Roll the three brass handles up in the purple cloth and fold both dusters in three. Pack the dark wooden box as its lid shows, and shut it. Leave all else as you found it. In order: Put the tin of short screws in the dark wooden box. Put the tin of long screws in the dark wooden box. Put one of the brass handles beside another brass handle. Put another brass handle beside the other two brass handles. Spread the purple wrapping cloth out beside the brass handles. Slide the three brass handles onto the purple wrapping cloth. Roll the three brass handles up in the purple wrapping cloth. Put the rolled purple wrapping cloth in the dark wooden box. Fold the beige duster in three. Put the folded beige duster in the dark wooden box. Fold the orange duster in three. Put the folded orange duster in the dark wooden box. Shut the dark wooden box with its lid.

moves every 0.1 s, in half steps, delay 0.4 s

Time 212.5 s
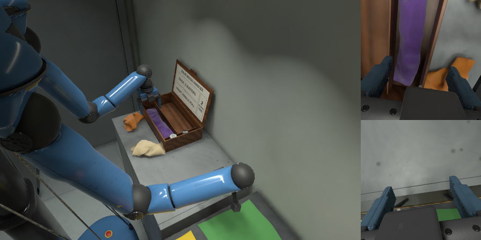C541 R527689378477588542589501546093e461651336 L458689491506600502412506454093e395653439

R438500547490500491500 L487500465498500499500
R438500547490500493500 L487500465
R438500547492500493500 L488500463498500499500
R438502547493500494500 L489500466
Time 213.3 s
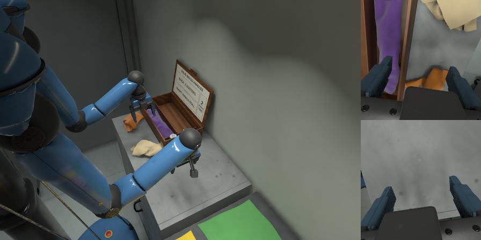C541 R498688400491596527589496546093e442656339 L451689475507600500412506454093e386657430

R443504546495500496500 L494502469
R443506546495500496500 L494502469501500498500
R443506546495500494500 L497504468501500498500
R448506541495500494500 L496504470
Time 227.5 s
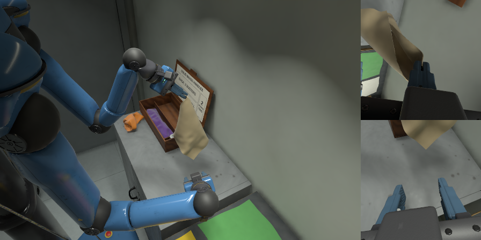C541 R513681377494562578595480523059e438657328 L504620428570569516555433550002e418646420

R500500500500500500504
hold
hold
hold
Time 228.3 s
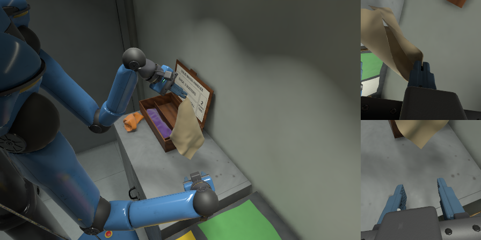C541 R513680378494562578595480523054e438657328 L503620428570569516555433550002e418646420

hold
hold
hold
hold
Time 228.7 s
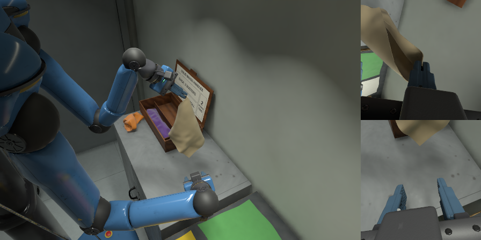C541 R513681378494562578595480523054e438657328 L504620428570569516555433550002e418646420

hold
hold
hold
hold
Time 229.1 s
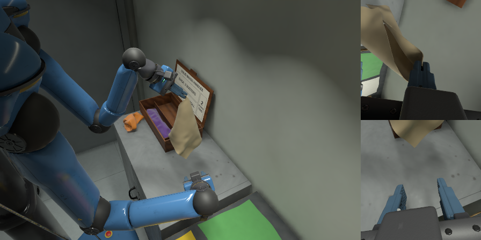C541 R513681378494562578595480523054e438657328 L503620428570569516555433550002e418646420

hold
hold
hold
hold
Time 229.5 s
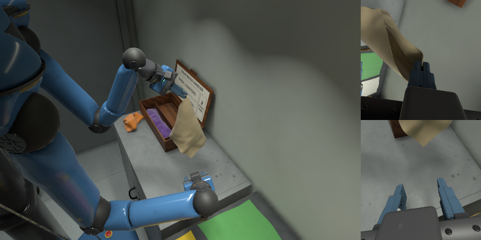C541 R513681378494562578595480523054e438657328 L504620428570569516555433550002e418646420

hold
hold
hold
hold
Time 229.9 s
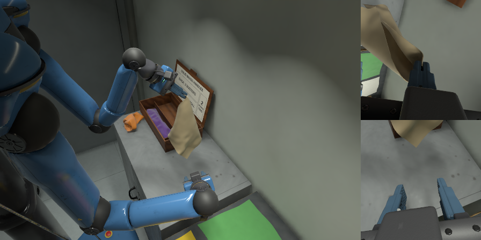C541 R513681378494562578595480523054e438657328 L504620428570569516555433550002e418646420

hold
hold
hold
hold
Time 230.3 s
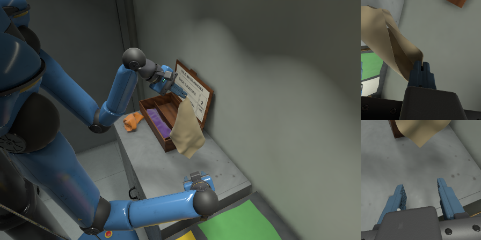C541 R513681378494562578595480523054e438657328 L504620428570569516555433550002e418646420

hold
hold
hold
hold
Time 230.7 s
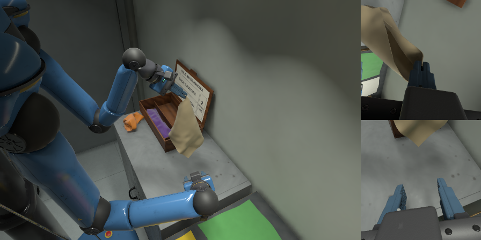C541 R513681378494562578595480523054e438657328 L504620428570569516555433550002e418646420

hold
hold
hold
hold
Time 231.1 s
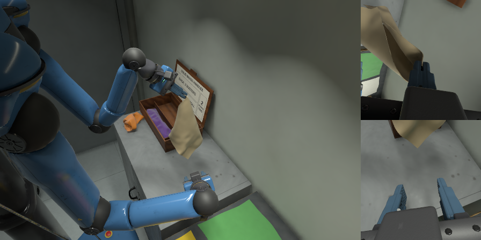C541 R513681378494562578595480523054e438657328 L504620428570569516555433550002e418646420

hold
hold
hold
hold
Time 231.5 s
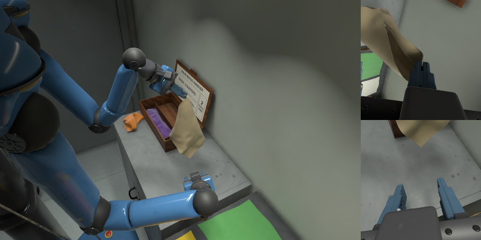C541 R513681378494562578595480523054e438657328 L504620428570569516555433550002e418646420

hold
hold
hold
hold
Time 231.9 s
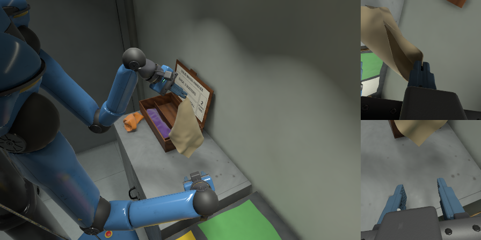C541 R513681378494562578595480523054e438657328 L504620428570569516555433550002e418646420

hold
hold
hold
hold
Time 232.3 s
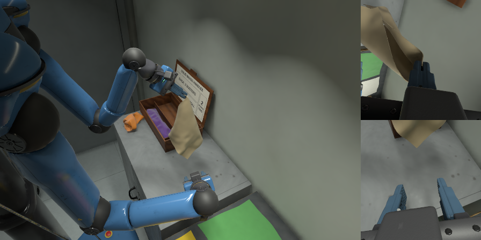C541 R513681378494562578595480523054e438657328 L504620428570569516555433550002e418646420

hold
hold
hold
hold
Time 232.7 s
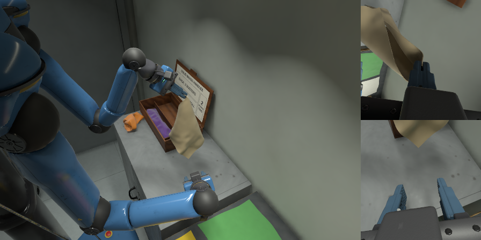C541 R513681378494562578595480523054e438657328 L504620428570569516555433550002e418646420

hold
hold
hold
hold
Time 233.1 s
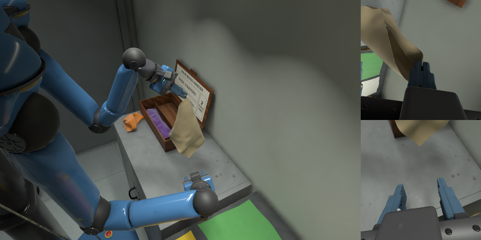C541 R513681378494562578595480523054e438657328 L504620428570569516555433550002e418646420

hold
hold
hold
R498496499502502501500 L499500502512510503500
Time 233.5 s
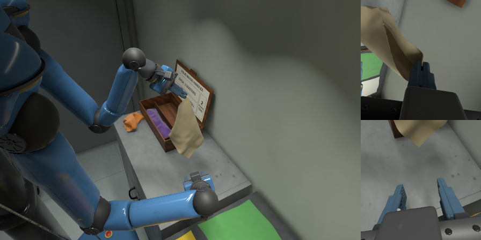C541 R513681378494562578595480523054e438657328 L504620428570569516555433550002e418646420

R496494501503502503500 L501500504521520506500
R496492501505502504500 L501500504525524507500
R498492501506504502500 L499500504525524507500
R497494503506504502500 L499500504525524507500
R495494503503502503500 L499498504527524508500
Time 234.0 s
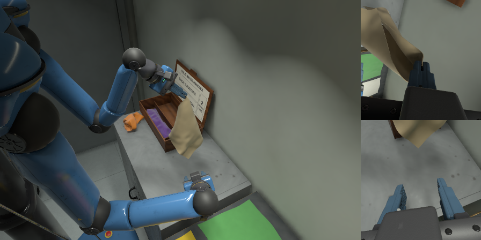C541 R513680378494561579596481522054e438657328 L504620428570570516558431543002e419646420

R496492501503502503500 L499498504527524508500
R496492501506502502500 L499500504525524507500
R496494501506502502500 L499500504525522507500
R496492501503504503500 L499500504525522507500
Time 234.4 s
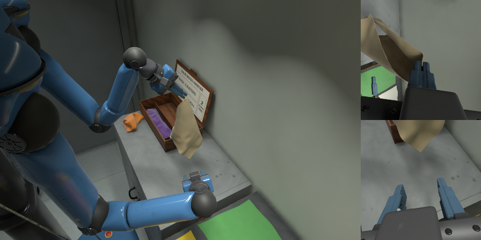C541 R512679378495558581596482519054e437657328 L504620429569570517568429518002e419646420

R495492503503504503500 L499500504525524507500
R495494503506502502500 L499500504525524507500
R496494501506502502500 L499498504525524507500
R496494501503502503500 L499498502525524507500
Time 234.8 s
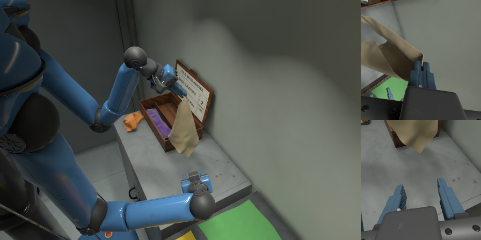C541 R512677378495555583597483517054e435658328 L503620430568571518573432491002e420645420

R496492501503502503500 L501500502527524508500
R498492501506502502500 L501500502527524508500
R498492501506504502500 L499498502525524507500
R495492503503504503500 L498498501524524509500
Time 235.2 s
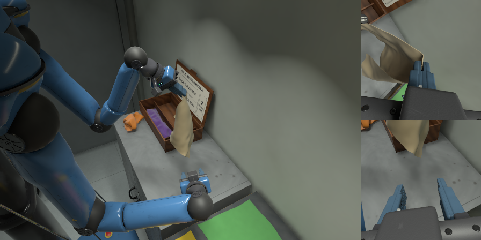C541 R511676379496552585598484514054e434658328 L503620431568571519572441465002e420645420

R495492503503502503500 L499500504524524509500
R496494501506502502500 L499500504524524509500
R496494501506504502500 L499500502524524509500
R496492501505504504500 L499500502524524509500
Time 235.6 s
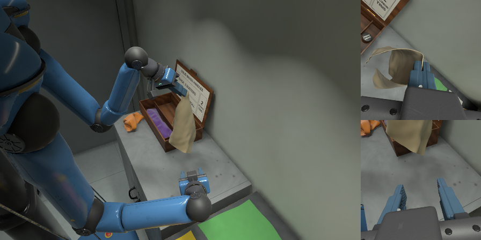C541 R510674379497549587598486511054e432658328 L504620431567571521567454441002e420645420

R496492501505502504500 L499500502524524509500
R496492501504502501500 L499498502524524509500
R496492501504502501500 L499500502524524509500
R496492501505502504500 L499500502524524509500
